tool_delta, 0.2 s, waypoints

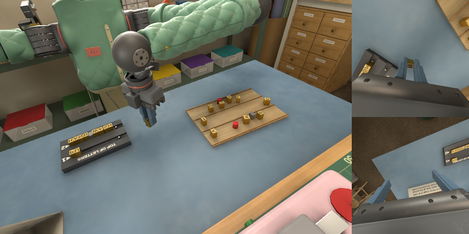R -591 168 294, 0 100 0, 93 0 36, 110. L -111 368 412, 1 100 2, 81 0 -58, 17. Camera 442, -6 66 75, 100 8 0

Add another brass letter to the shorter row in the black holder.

R500500500 L453465500500499516493
